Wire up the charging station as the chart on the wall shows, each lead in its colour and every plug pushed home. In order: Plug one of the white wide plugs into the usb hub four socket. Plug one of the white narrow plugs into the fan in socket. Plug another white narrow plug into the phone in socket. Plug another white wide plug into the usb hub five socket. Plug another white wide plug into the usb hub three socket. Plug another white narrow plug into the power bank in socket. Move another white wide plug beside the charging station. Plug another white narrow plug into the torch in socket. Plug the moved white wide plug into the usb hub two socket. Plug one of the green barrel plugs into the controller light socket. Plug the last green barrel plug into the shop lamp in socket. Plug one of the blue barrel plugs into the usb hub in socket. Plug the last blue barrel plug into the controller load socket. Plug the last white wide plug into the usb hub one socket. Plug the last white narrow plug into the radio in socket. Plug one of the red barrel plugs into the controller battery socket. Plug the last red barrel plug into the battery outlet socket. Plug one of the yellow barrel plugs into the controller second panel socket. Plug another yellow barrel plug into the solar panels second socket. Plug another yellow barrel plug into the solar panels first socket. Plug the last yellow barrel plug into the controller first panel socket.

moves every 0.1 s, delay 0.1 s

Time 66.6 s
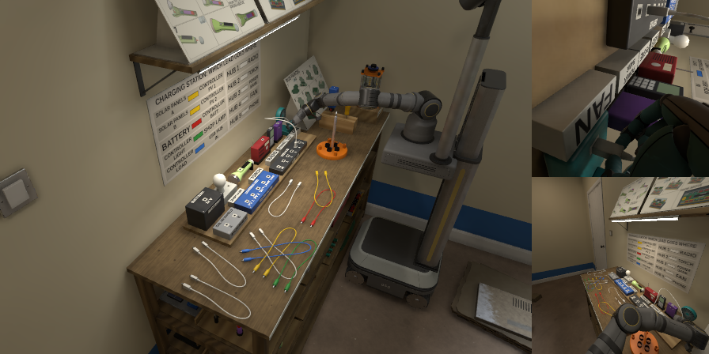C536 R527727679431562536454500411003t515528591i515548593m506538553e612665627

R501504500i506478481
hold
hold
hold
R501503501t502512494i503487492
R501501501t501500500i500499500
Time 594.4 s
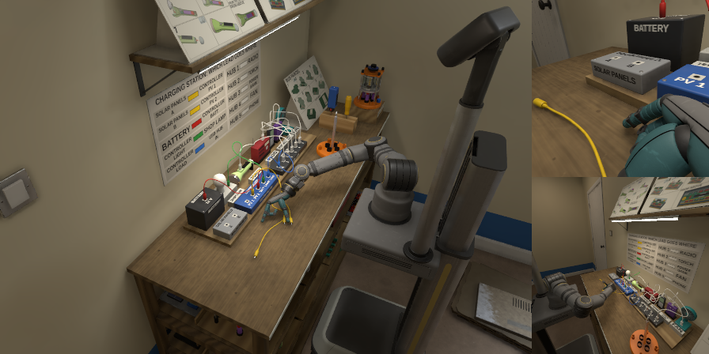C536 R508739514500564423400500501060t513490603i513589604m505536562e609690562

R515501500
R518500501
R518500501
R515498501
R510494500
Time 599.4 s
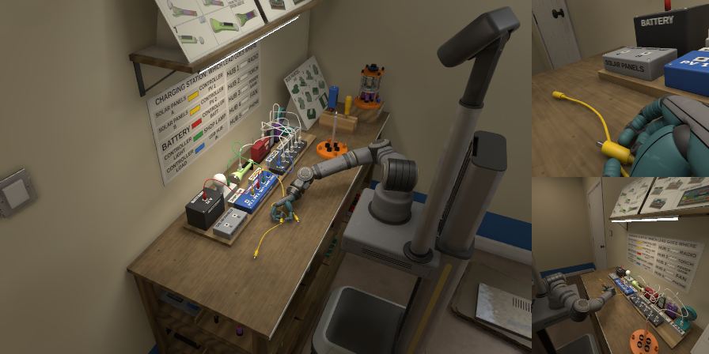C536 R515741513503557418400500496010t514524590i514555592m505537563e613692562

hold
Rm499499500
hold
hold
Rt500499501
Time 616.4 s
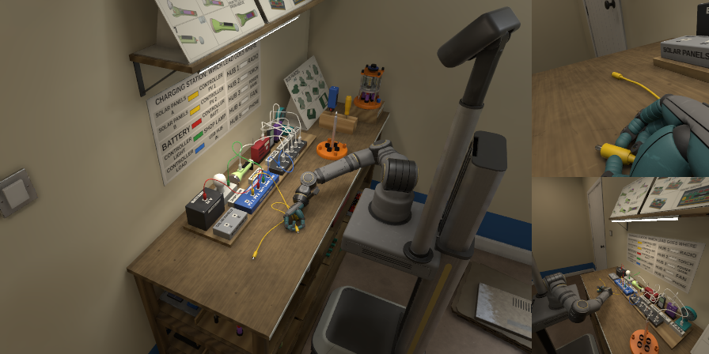C536 R528743502523558422404499471003t515527590i516548591m505538562e615693561

hold
hold
Rt501512494i502489493m501500497
R501500500t501513494
R501497500
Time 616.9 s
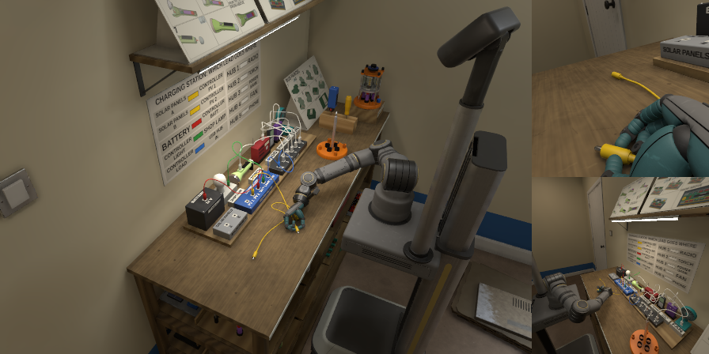C536 R528743502523558422404499471003t515528590i516547591m505540561e615693561

R501490500
R501482501
R500471501t501509497i501492496m500500498
R500465500e505484503
R500466500t501509496m500500498
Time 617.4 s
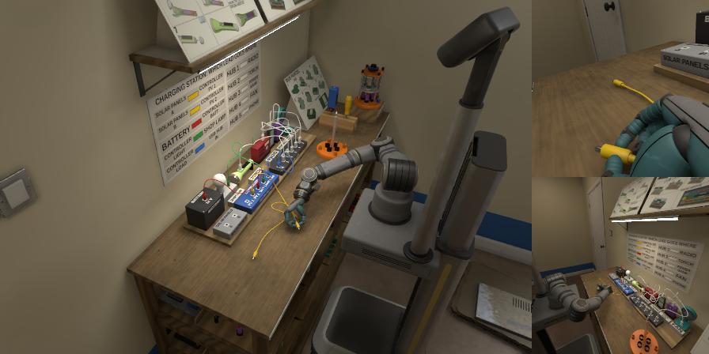C536 R528736502523558422404500471004t514528590i515547592m505540559e615690562

R500472500t501511495i502490494m500500498
R500483500t502512494i503489493m500500498
Rt501511495i502490494
Rt501509496i501491495m500499498
Ri502491495
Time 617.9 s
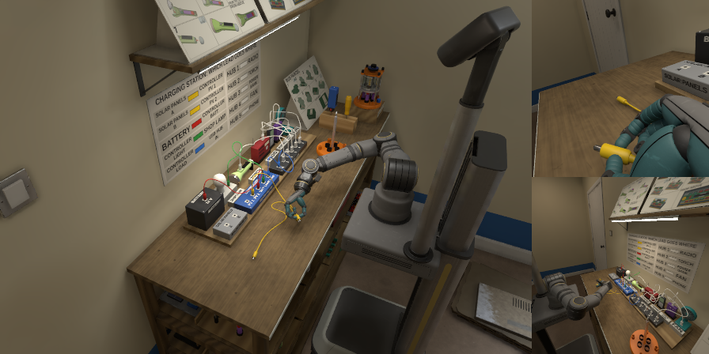C536 R529727502523558422404500471003t514528590i515547592m505540556e617685563

hold
Rm500499499
Rt501506498i501494497m500499499
hold
Rm500499499
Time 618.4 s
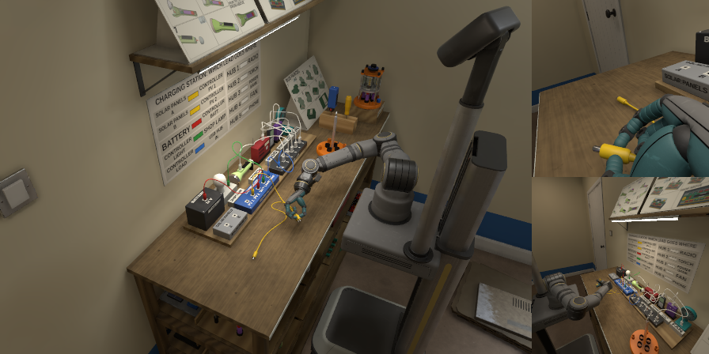C536 R529727502523558422404500471003t514528590i516547592m505539554e617685563

Rm500499498
hold
R499499501
R496494501503499501500
R491488501507498502500
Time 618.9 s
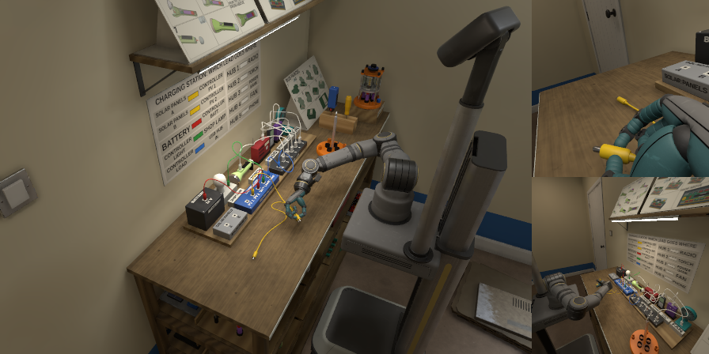C536 R528727502523558422404500471002t514528590i516547592m505538552e617685563

R485480501513497504500
R480474501517495505500
R477469501519495507500
R476467500520494507500
R476467500520494508500e476462496
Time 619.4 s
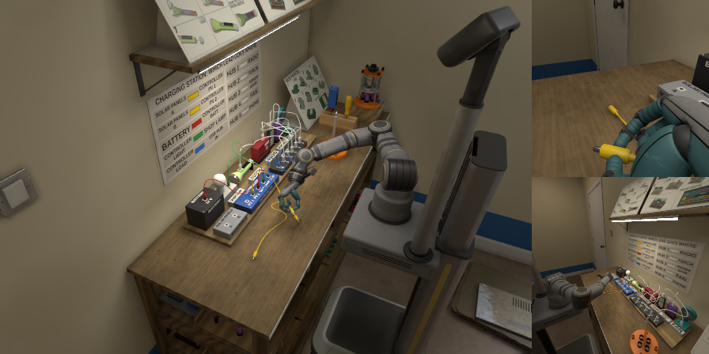C536 R521718503523574437406500466002t514528590i516547592m505538552e610674564

R476467500520494508500
R476468501520494509500
R476468501520494509500
R476470501520494510500
R476472501519494510500
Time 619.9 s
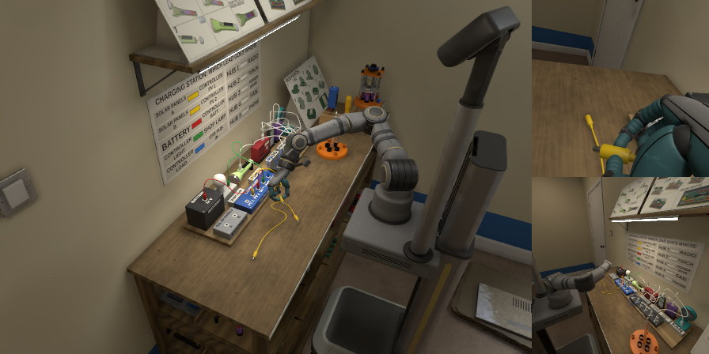C536 R511705504518591463409501458002t514528590i516547592m505538552e600658562

R476476501519495510500
R476481500519494510500i501493496
R476487500519494510500t501508496i501492495
R476493501519494511500t501509496i501491495
R476497501519494512500t502511495i502489494e485484485
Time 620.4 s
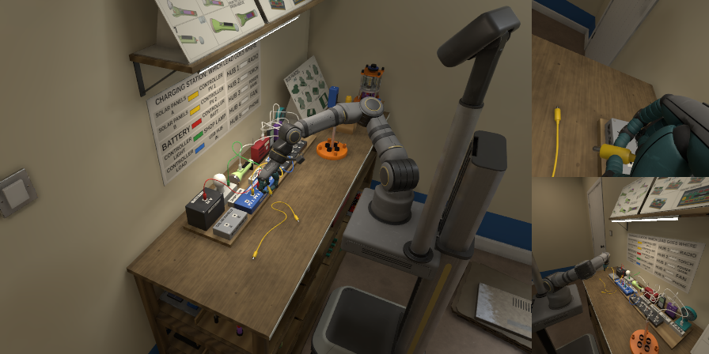C536 R501697505507599491413501450002t514528590i516547592m505538552e592645555

R477500501519494512500t502512494i502488493e486486485
R477501501518494512500t502513494i503487492
R477501501518494512500
R477501501518494513500
R477501501518494513500
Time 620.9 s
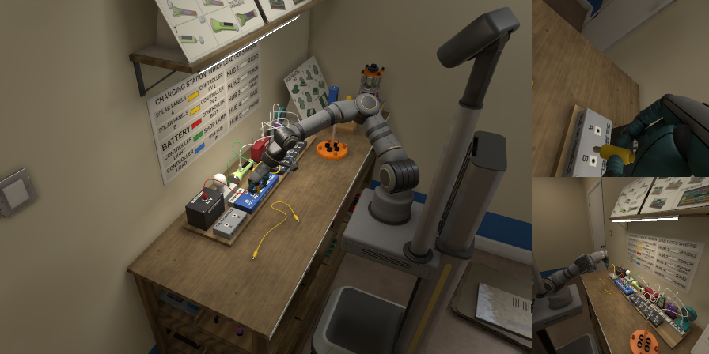C536 R490697506489598518418502443002t514528590i515547592m505538552e586639549

R477501501518494513500
R477501501517494514500
R476503501517494514500e488489483
R476506501517494514500e486494484
R475518503515494513500e481504490
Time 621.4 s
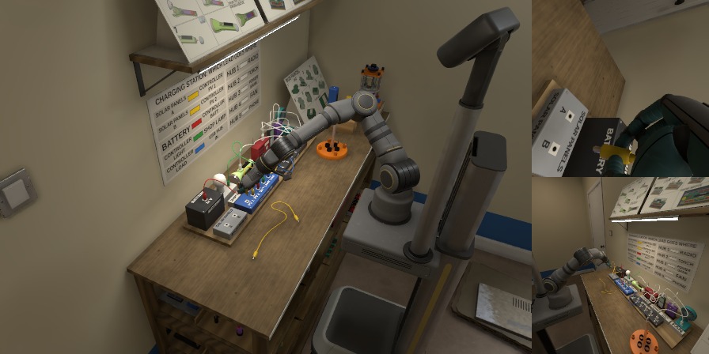C536 R480698508469586540423502436002t514528590i515547592m505538552e581633541

R475531505513495511500e476516496
R478540506508497508500
R483542506
R489536505
R493527504
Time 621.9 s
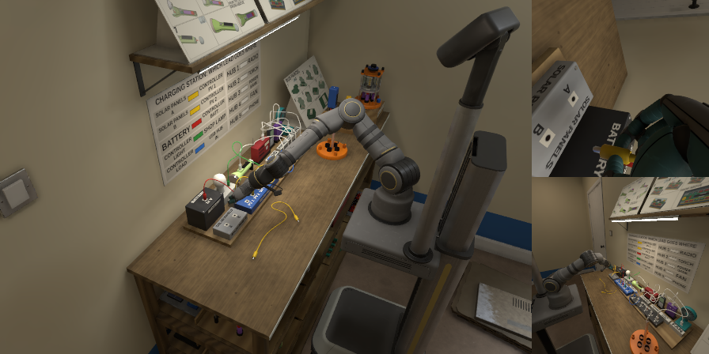C536 R470711510457575550426502433002t514528590i515547592m505538552e571639540

R497516502t502512494i502488493
Rt502508496i502492495
R500502501t501506497i501493496
hold
hold
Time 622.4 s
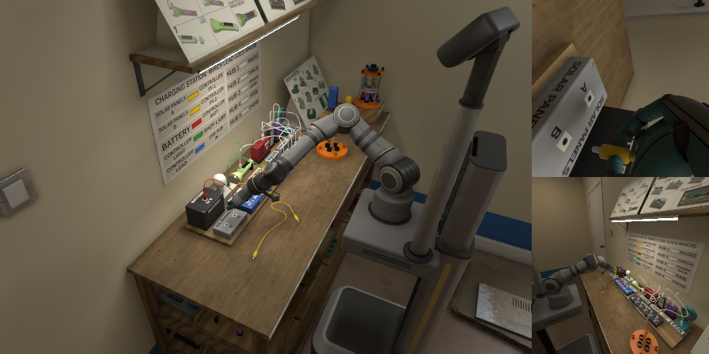C536 R468717510457575550426502433002t514528590i516547592m505538552e568645541

hold
hold
hold
R503509501498499501500
R505518501496499502500
R505521501
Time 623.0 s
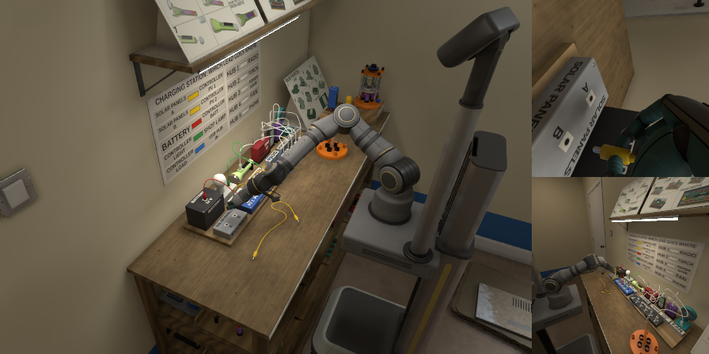C536 R469718510456575549426501432002t514528590i515547592m505538552e568645541

R502516501497500501500
hold
hold
hold
hold
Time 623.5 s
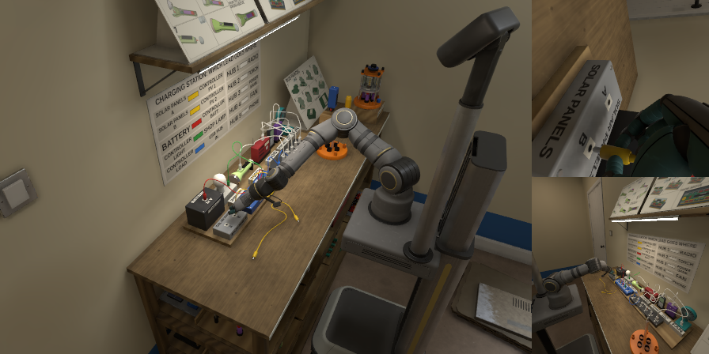C536 R470723511455576546427498432002t514528590i515547592m505538552e568651545

hold
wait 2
R499501501499500499500
R498503501499500498500
R498503501
R497503501
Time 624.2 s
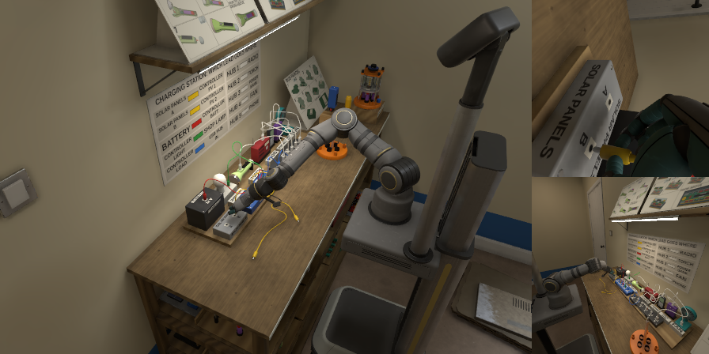C536 R469724511456577546426498432002t514528590i515547592m505538552e568651544

hold
R497502501
R498502501
R499502501
R501503500
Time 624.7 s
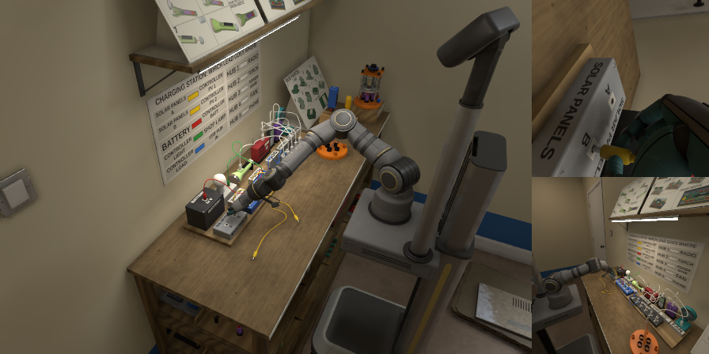C536 R468725511456577546427499432002t514528590i515547592m505538552e567652544

R502503500
Rt502508497i502492496
Rt502510497i502491495
Rt502511496i502490494m500500501
Rt502512495i501489493
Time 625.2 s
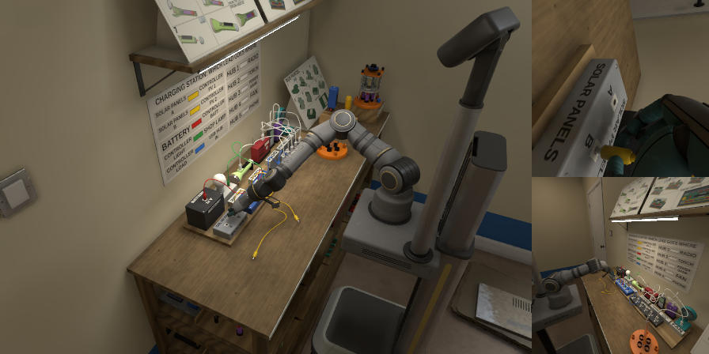C536 R468726511456577546426498432002t513528590i517547592m506538552e567652544

Rt503513494i502487492
hold
hold
hold
R501502501t503516492i503485490
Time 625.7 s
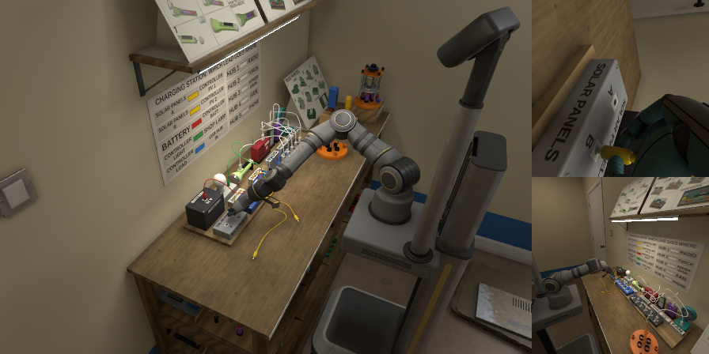C536 R469726511456577546426498432002t513528590i515547592m506538553e567652544

R501504501t504523486i505479483
R501505502t505524484i506478481
R501506502
R501507502i506477481
R501507502
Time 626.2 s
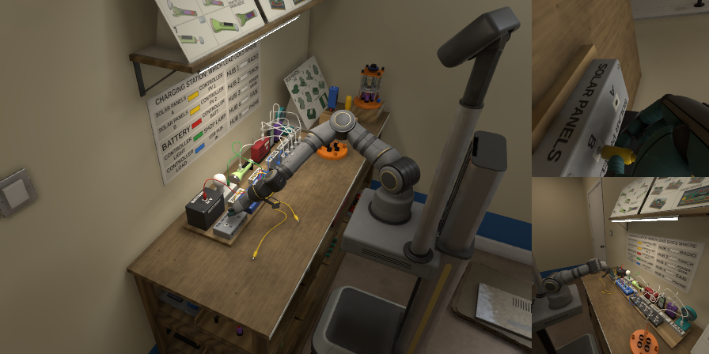C536 R469726511456577546427498432001t513529590i515548593m506538553e567653544

R501507502
hold
hold
R501507502
R501509502
R501510502
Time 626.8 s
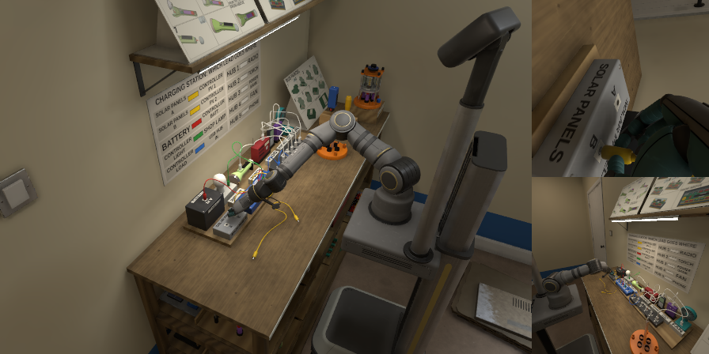C536 R469727511456577546427498432001t513529590i515548593m506538553e567653545

R502508502
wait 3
R502508503
R502509503
R502510503
R502510503
hold
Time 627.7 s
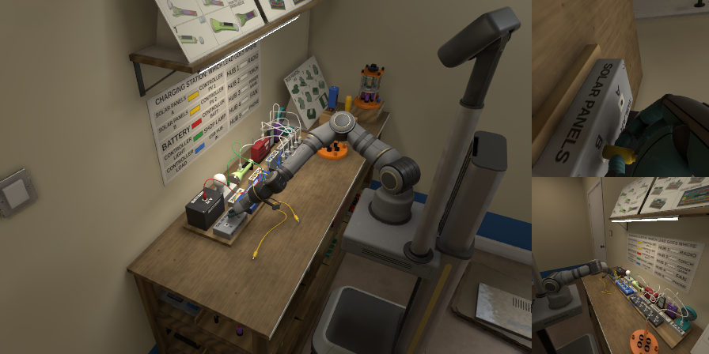C536 R469728511456577546427498432001t512530590i515548593m506538553e567654545

R502510503
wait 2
R501506503
R501503502
R501501502
R501499501
R501498502
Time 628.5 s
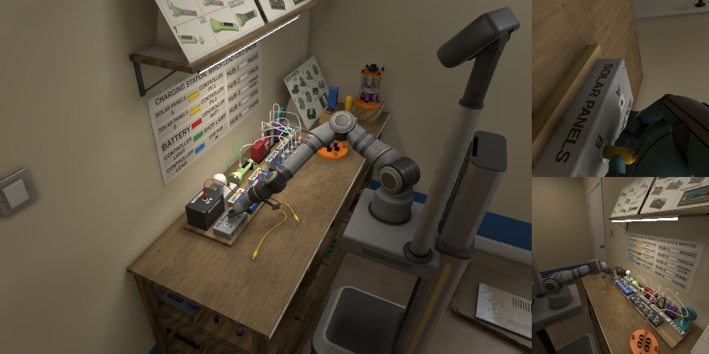C536 R469728511456577546427498432001t512530590i515548593m506538553e567654545

R501497502t506524483i506476479
hold
R501498501
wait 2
R501500501
R501502501
R501504501
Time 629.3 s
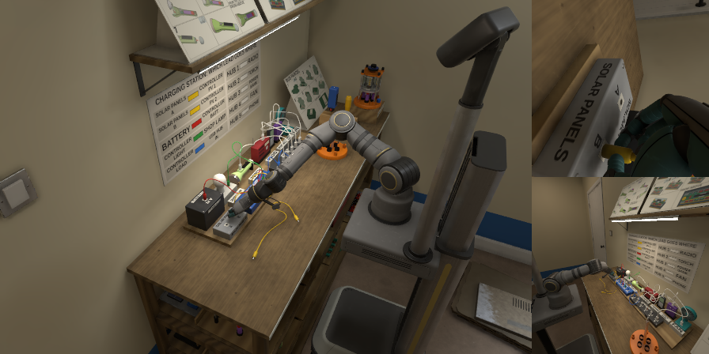C536 R469727511456577546427498432001t513530590i515548593m506538553e567653545

R501505501
hold
R501505501
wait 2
R501504501t505522486i506477482
R501503501t503511495i503488491m500498503
Rt502498500i500503497m500499507
R501502501t501492500i499509498m500499509
R503498499t502490501i499510499m500500509
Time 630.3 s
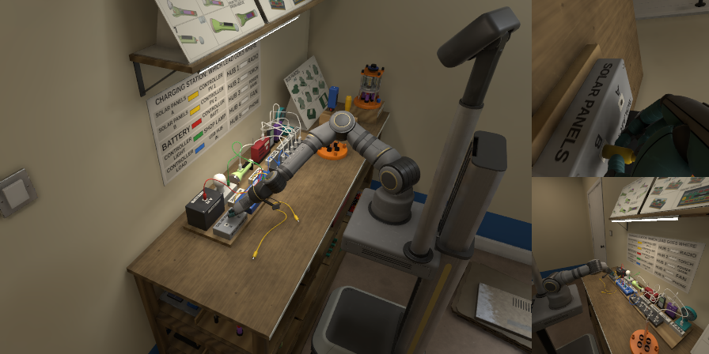C536 R469728511456577546427498432000t513529590i515549592m506536554e567654545

R504491497t501491500i499508500m499501507
R508480493499500499500t500497500i499503500
R510469490498500498500m500501501
R509455492497500496500i500499500m500500499
R506445495496500495500e517453481
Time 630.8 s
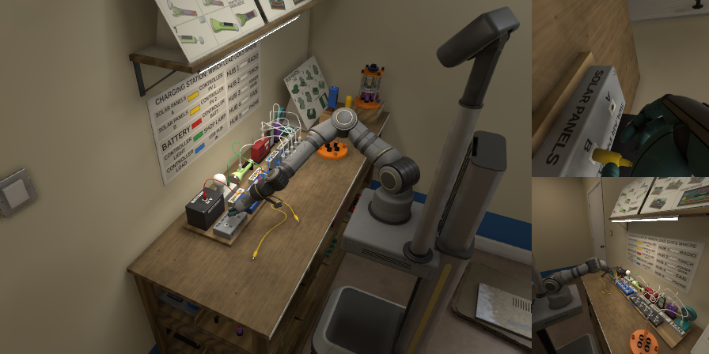C536 R471723509457578545426499432015t514521590i514558591m505537564e569649544

R504438497494501493500e519457482
R504437497492502492500e519471490
R509444495489504490500
R515455492486506488500
R521468489485509487500
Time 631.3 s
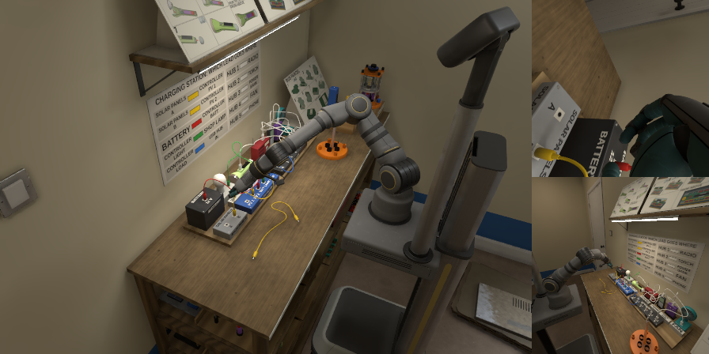C536 R474699507466585539425500434014t514521590i514558591m505537563e576634539

R524479488485510487500
R525486488485511488500
R525490488484512489500
R525490489484512490500
R526491489484512490500
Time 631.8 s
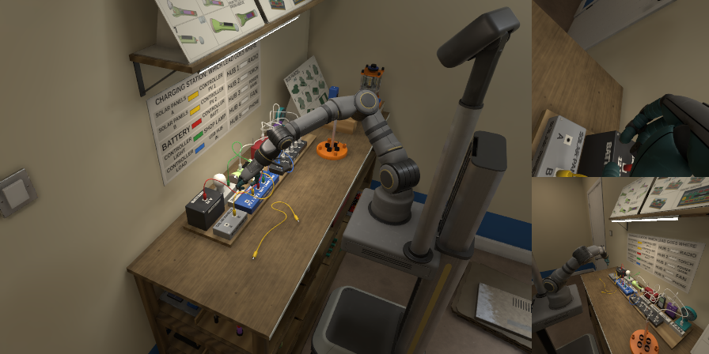C536 R484689501485596522416500445014t514521590i514558591m505537563e582631540

R525491489484511491500
R523492490485510492500e514500508
R519493491487509493500
R515494493489507495500
R509496496
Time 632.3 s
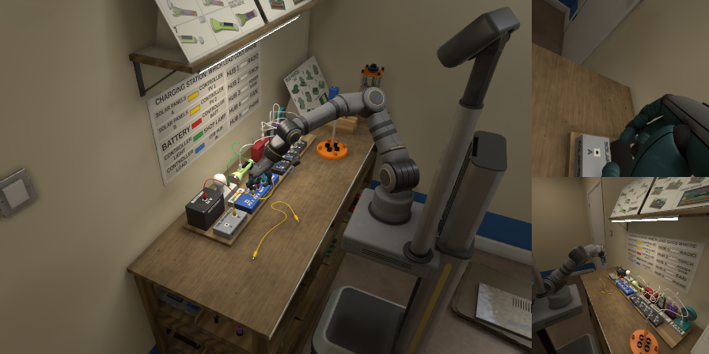C536 R494686496499600501409500459014t514521590i514558591m505537563e588630542

hold
R501499500499501499500
hold
hold
hold
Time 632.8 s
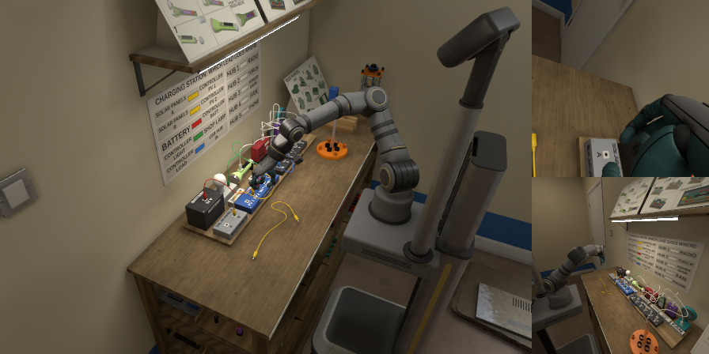C536 R497685494502600495407500463014t514521590i514558591m505537563e589630543

R500502500497502499500
R500504499493505498500
R500507497488508496500
R499509496485510495500
R499511495483512495500
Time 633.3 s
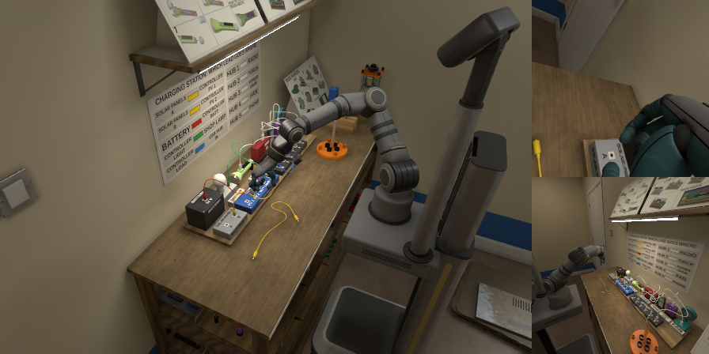C536 R497687493504599487405500469014t514521590i514558591m505537563e589631543

R499511495482513495500
R499512495482513496500
R499512495482513497500
R499514495482513498500
R499516494481513498500
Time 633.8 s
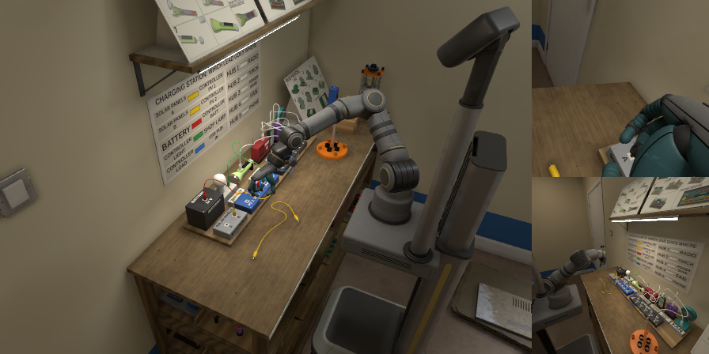C536 R496691490505592461401500487014t514521590i514558591m505537563e589634546

R499520494481513499500
R499523494481513500500
R500525494481513500500
R500526494481513501500
R499528494481512502500
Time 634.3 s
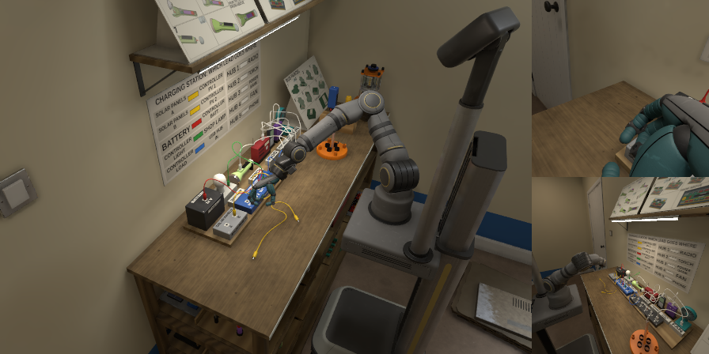C536 R496700487496578437400500506014t514521590i514558591m505537563e590636549

R499531494482512503500
R500539495483512503500
R500548496486511502500e476520501
R500551498490507502500e474526502
R500549499495504501500e476529503
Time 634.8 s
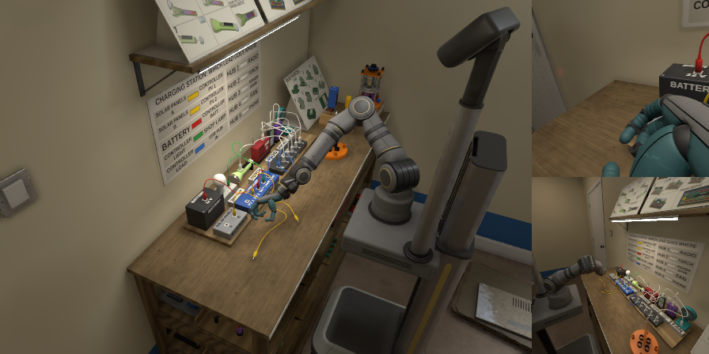C536 R495715484482560422403500523014t514521590i514558591m505537563e584642550

R500540500e482525503
R501530500e488520502
R501518500e493511500
Re497505500
hold
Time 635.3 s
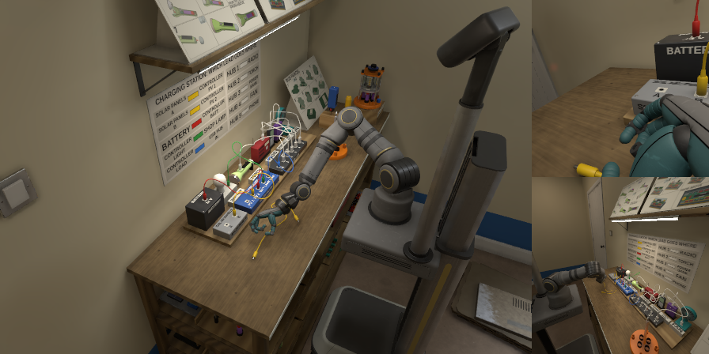C536 R495729483480557421403500525014t514521590i514558591m505537563e577653551

R500500501
hold
hold
R496505491500502500500
R491511482500504500500
R486520471500506500500
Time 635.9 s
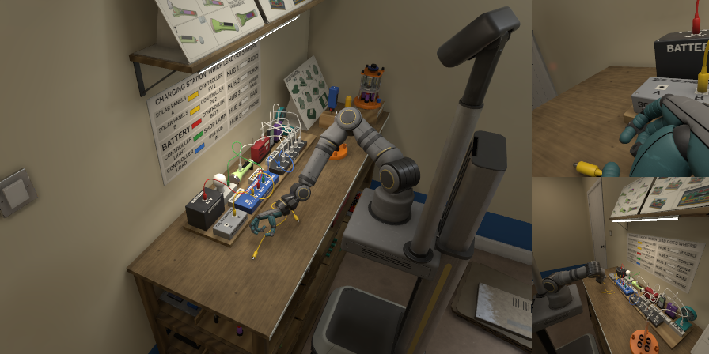C536 R494730482479557421403500526014t514521590i514558591m505537563e576653551

R484525467500507500500
R488528471500506500500
R492526480
R496521490
R499514497
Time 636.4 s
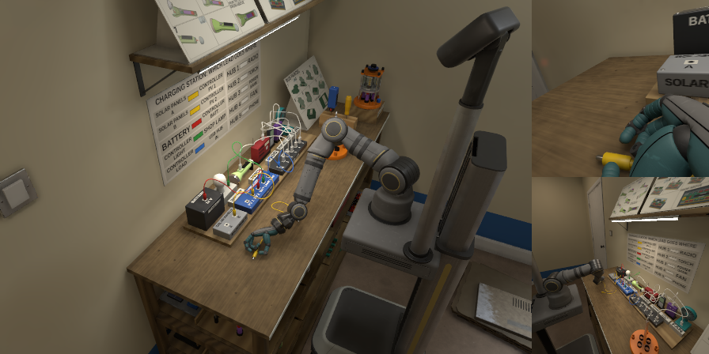C536 R489741471473557422405500533014t514521590i514558591m505537563e561657540

hold
R501504500
hold
Rm501500499
hold
Rt500501500
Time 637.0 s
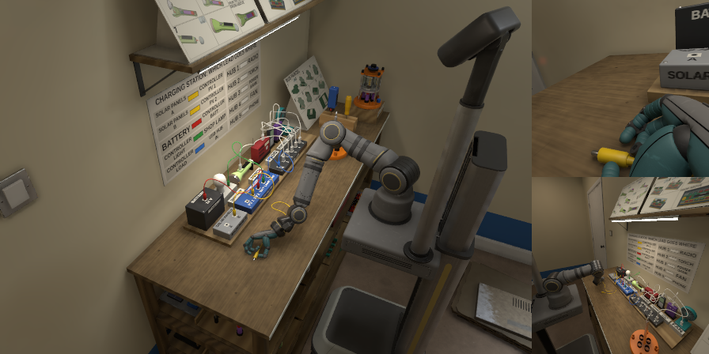C536 R489743470472558423406499533014t514521590i514558591m505537563e559659539

R501502500
R501498500
R503496500
R506497499
R507500499
